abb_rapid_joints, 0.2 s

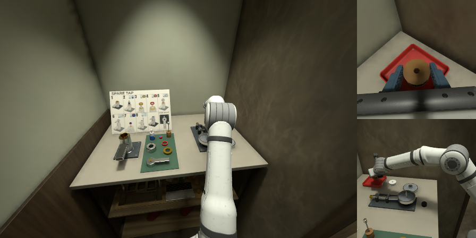R joints 29 39 73 -49 32 -115, 703 -461 922, 38 -67 -64, -87 -49 0, 51. Torso joints 312. Base. Camera 9 119 1369, 82 -29 -49, -34 -94 0
MoveAbsJ [29.2,39.1,72.9,-49.1,32.0,-114.6], vmax, fine, tool0;
g_MoveTo 51.1;
Set_torso [312.2];
Set_base [0.0,0.0,0.0];

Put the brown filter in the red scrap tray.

MoveAbsJ [29.8,43.1,66.8,-46.8,32.6,-117.6], vmax, fine, tool0;
g_MoveTo 46.2;
Set_base [0.1,0.0,0.0];
